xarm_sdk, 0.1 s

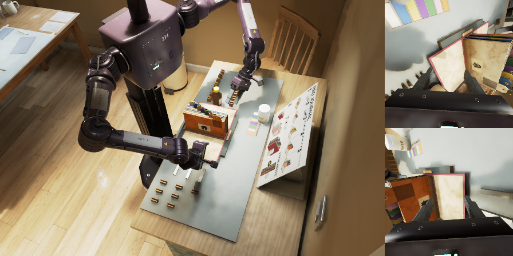R 429 -95 95, -25 62 -75, 28 -69 -66, 70. L 333 213 95, -4 -67 -74, -4 -74 67, 70. Base. Camera 961 -565 1185, -48 39 -79, 72 69 -10
right.set_servo_cartesian([428.6, -94.8, 95.1, -138.3, -0.2, 22.0])
right.set_gripper_position(537)
left.set_servo_cartesian([332.7, 212.9, 94.6, 138.0, 0.1, -3.1])
left.set_gripper_position(541)
base.move(0.0, 0.0, 0.0)

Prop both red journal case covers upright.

right.set_servo_cartesian([428.7, -93.8, 91.0, -138.3, -0.2, 21.9])
left.set_servo_cartesian([332.4, 212.9, 91.5, 138.1, 0.1, -3.1])
base.move(0.1, -0.1, 0.0)
